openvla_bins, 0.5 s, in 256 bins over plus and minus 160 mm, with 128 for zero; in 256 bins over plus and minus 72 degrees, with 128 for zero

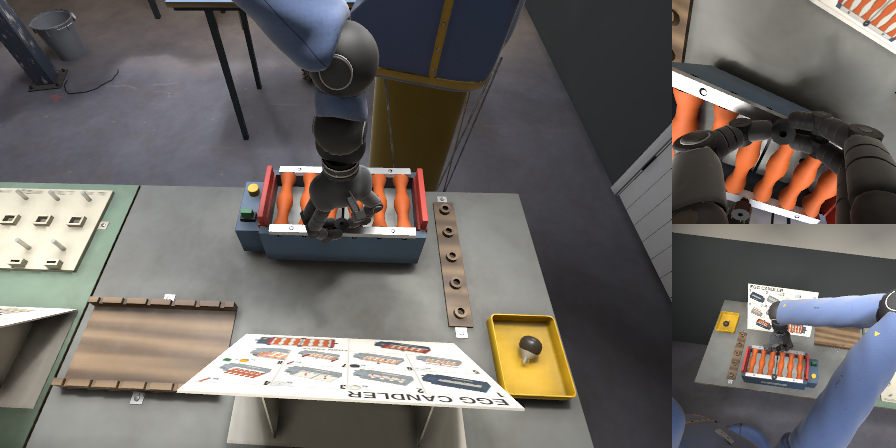R 11 9 741, 2 55 83, -95 28 -16, 16, tips 0 -24 159, 15 14 160, -15 16 160. Base. Camera 1570, -2 -56 -83

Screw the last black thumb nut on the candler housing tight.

129 128 128 130 179 204 1 128 129 127 128 127 127 128 127 127 128 128 128
